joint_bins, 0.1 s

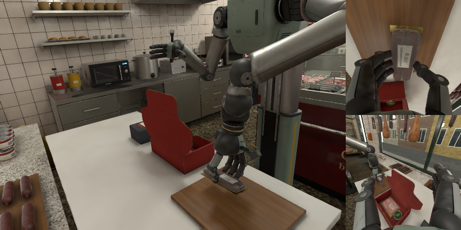R joints 1 22 15 135 -66 -5 136, 494 -103 1290, 58 81 -7, 81 -56 16, 126, tips 0 -75 145, 23 74 147, 0 74 147, -23 74 147. L joints 70 58 -93 87 -60 -9 -56, 544 369 951, 13 -8 -99, 98 13 12, 43, tips 0 30 145, 23 -30 146, 0 -30 147, -23 -29 146. Torso joints 923. Base. Camera 885 822 1354, -37 -87 -33, -91 41 -8

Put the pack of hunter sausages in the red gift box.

128 128 128 128 128 128 128 255 128 128 128 128 128 128 128 128 128 128 128 128 125 133 128 153 131 105 144 57 128 128 128 128 128 128 128 128 128 128 128 128 128 128 128 128
